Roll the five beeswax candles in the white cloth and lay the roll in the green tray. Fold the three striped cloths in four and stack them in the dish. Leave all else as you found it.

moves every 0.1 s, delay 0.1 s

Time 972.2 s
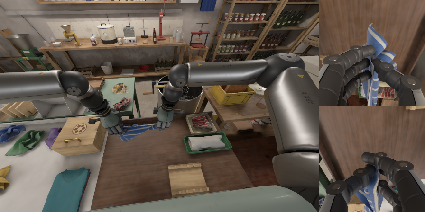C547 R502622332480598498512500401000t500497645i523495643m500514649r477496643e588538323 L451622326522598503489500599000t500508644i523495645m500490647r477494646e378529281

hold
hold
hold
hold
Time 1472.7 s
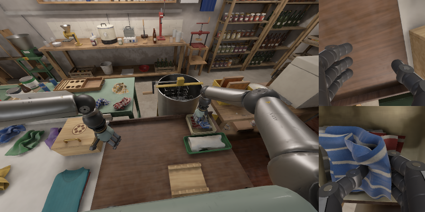C547 R581678381504600501401504488011t500485645i523513647m500513646r477513647e596567319 L429649320498600500403498526060t500540645i523463647m500463647r477462647e375548282

R499497498498500511500t500496500i500504500m500505501r500505500
R498497499499500511500t500499500i500501500m500502500r500501500
R499497499499500509500t500496500i500505500m500505500r500504500
R498497498499500508500t500499500i500501500m500501500r500501500
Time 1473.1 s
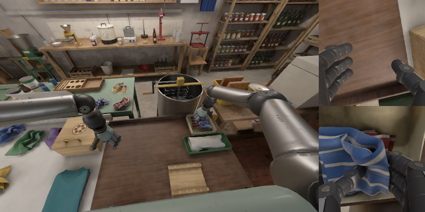C547 R581678381489599499401489488017t500482645i523516647m500516647r477516647e599568317 L429649320498600500403498526060t500540645i523463647m500463647r477462647e375548282

R497497498500500507500t500496500i500505500m500504500r500504500
R498497498499500507500t500499500i500501500m500501500r500501500
R499497498499500507500t500495500i500504500m500504500r500504500
R498497498499500506500t500499500i500501500m500501500r500501500
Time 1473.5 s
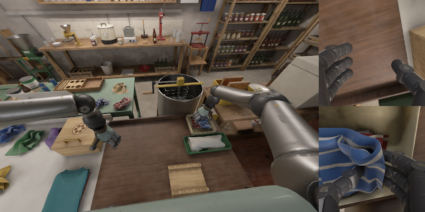C547 R579677381478597498403478488023t500479645i523519647m500519647r477519647e600569316 L429649320498600500403498526060t500540645i523463647m500463647r477462647e375548282

R498496498499500506500t500496500i500504500m500504500r500504500
R498496499500500507500t500499500i500501500m500501500r500501500
R499496498500500507500t500496500i500504500m500504500r500504500
R499496498499500506500t500499500i500501500m500501500r500501500
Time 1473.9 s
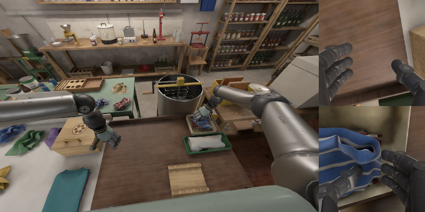C547 R579675381468595497406468488028t500477645i523522647m500522647r477522647e601570316 L429649320498600500403498526060t500540645i523463647m500463647r477462647e375548282

R498497498499500506500t500496500i500504500m500504500r500504500
R497497498500500505500t500499500i500501500m500501500r500501500
R497497498500500503500t500496500i500504500m500504500r500504500
R497497498t500499500i500501500m500501500r500501500
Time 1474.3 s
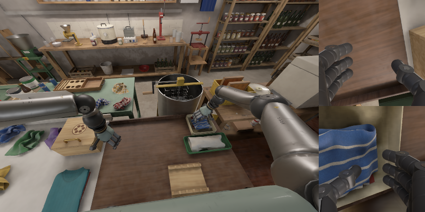C547 R578674381461592496409461489033t500474645i523525647m500525647r477525647e601570316 L429649320498600500403498526060t500540645i523463647m500463647r477462647e375548282

R497498498t500496500i500504500m500504500r500504500
R497498498t500499500i500501500m500501500r500501500
R497498497t500496500i500504500m500504500r500504500
R497497498t500499500i500500499m500501500r500501500
